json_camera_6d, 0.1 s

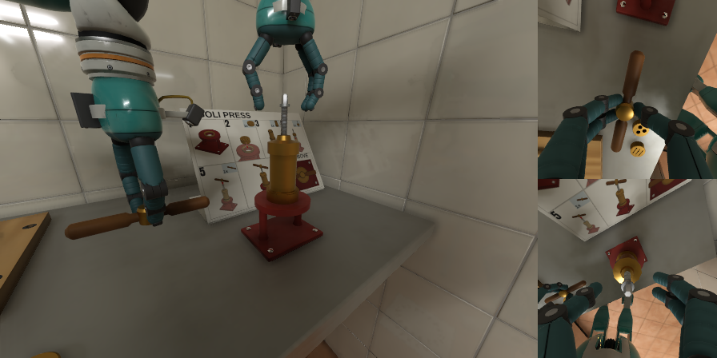R 27 -134 307, 1 95 31, 98 -7 18, 69, tips 0 -44 145, 12 43 146, -12 42 147. L -151 38 232, 0 95 30, 69 22 -69, 14, tips 0 15 145, 12 -14 147, -12 -18 146. Base. Head 0 17. Camera 228, 0 -96 -30
{"right": {"position": [0.027, -0.134, 0.307], "rotation": [-0.192, -0.303, 0.934, 0.981, -0.068, 0.180], "gripper": 0.069, "thumb": [0.000, -0.044, 0.145], "index": [0.012, 0.043, 0.146], "middle": [-0.012, 0.042, 0.147]}, "left": {"position": [-0.151, 0.038, 0.232], "rotation": [0.723, -0.208, 0.658, 0.690, 0.218, -0.690], "gripper": 0.014, "thumb": [0.000, 0.015, 0.145], "index": [0.012, -0.014, 0.147], "middle": [-0.012, -0.018, 0.146]}, "base": [0.000, 0.000, 0.000], "head": [0.000, 0.301]}

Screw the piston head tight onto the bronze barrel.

{"right": {"position": [0.042, -0.180, 0.290], "rotation": [-0.192, -0.301, 0.934, 0.981, -0.069, 0.180], "gripper": 0.069, "thumb": [0.000, -0.044, 0.145], "index": [0.012, 0.043, 0.146], "middle": [-0.012, 0.043, 0.147]}, "left": {"position": [-0.132, -0.005, 0.232], "rotation": [0.724, -0.208, 0.658, 0.690, 0.219, -0.690], "gripper": 0.000, "thumb": [0.000, 0.005, 0.141], "index": [0.012, -0.009, 0.145], "middle": [-0.012, -0.007, 0.142]}, "base": [0.000, 0.000, 0.000], "head": [0.001, 0.301]}
